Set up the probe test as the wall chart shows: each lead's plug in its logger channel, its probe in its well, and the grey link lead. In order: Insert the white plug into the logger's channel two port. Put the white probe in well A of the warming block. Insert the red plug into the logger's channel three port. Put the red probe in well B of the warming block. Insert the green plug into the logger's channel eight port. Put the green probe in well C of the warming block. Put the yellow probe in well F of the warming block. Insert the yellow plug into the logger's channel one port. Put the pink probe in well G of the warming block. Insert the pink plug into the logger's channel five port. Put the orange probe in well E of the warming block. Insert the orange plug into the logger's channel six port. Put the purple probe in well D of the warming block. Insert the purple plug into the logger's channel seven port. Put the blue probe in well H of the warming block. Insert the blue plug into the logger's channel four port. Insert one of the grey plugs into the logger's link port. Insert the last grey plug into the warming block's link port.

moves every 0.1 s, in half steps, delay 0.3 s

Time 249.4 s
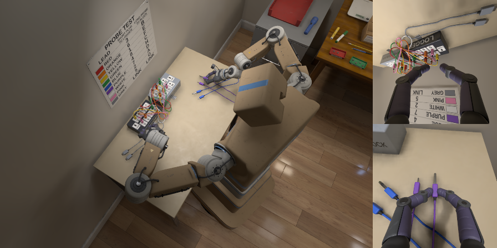C564 R528841493438571534550501587005t500489645i500511646e613759494 L448807392463573557417501445020t500518646i500482647e456740302

R514440498456548531500t500519491i500472484e528480502
R510450501456548531500t500521489i500469482e518478500
R505454505456548531500t500523487i500466479e516486500
R503458506454548528500e514492498
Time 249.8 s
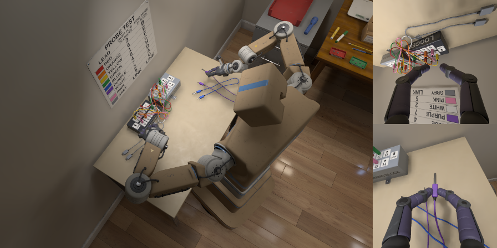C564 R531826492436568535566527570006t500489645i500511646e620753495 L448807391463573557417501445020t500518646i500482647e456740302

R501466508459542525500e506490501
R499472508465534520500e504490499
R497480506474524515500
R499486504485516508500t500520490i500469482
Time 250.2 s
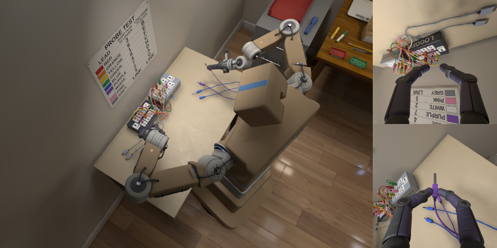C564 R532816493433565536574559531005t500489645i500511646e625750495 L448807391463573557417501445020t500518646i500482647e456740302

R502492502494508503500t500514493i500477488
Rt500509496i500484493
hold
Rt500510496
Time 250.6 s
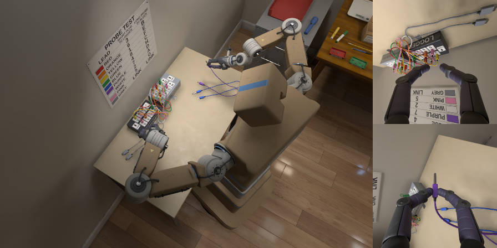C564 R531812495433565536570571504005t500489645i500511646e626748494 L448807392463573557417501445020t500518646i500482647e456740302

hold
B500502503
B500507515
B500514533
